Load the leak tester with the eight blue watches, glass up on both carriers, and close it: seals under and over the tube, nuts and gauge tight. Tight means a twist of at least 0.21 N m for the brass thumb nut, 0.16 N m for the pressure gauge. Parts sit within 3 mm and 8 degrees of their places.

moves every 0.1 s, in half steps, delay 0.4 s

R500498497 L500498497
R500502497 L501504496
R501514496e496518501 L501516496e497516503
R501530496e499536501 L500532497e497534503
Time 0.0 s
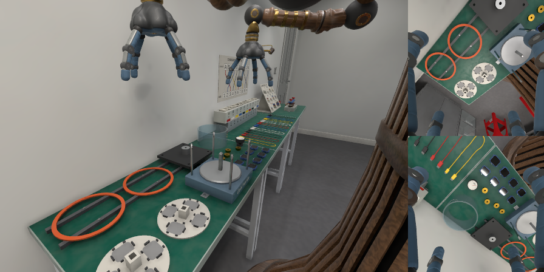C520 R552514483500600500446500416195t500390679i609500679m500609679r391500679e654445462 L462503395500600500554500584196t500610679i610500679m500390679r390500679e531465324

R500542497e496544501 L501542499e497542503
R500550497e496542499 L501550499e500540500
R500546497e497540500 L500546497e500538500
R501538496e497540500 L501538496e499538501
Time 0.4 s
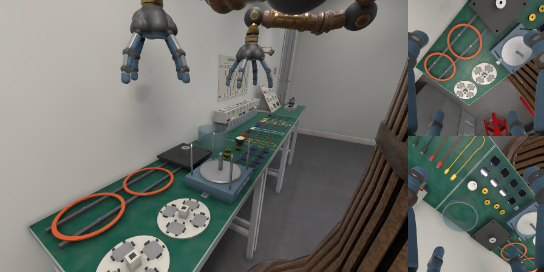C520 R552518483500600500446500416195t500390679i609500679m500609679r391500679e654449461 L462507395500600500554500584196t500610679i610500679m500390679r390500679e531469324

R501536496e499540501 L501536496e497538503
R501536496e497540503 L501538496e497538503
R501536499e497540503 L500536497e497538503
R501530499e497540503 L500530497e496538504
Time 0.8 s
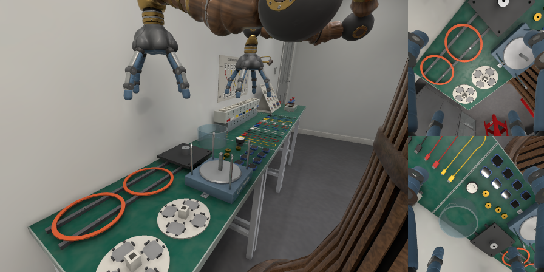C520 R552529483500600500446500416195t500390679i609500679m500609679r391500679e654458461 L462518395500600500554500584196t500610679i610500679m500390679r390500679e531478323

R500518497e496532504 L500518497e494532506
R500504497
hold
hold
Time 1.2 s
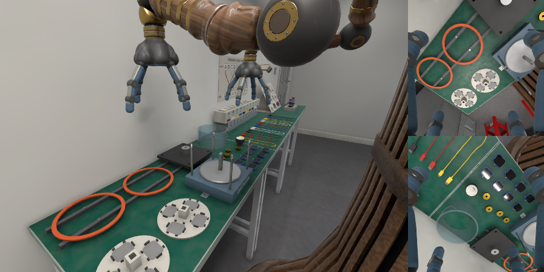C520 R552537483500600500446500416195t500390679i609500679m500609679r391500679e654467461 L462526395500600500554500584196t500610679i610500679m500390679r390500679e531487323

hold
hold
R497496489500512500500 L503502489500512500500
R492494477500528500500 L507504476500528500500
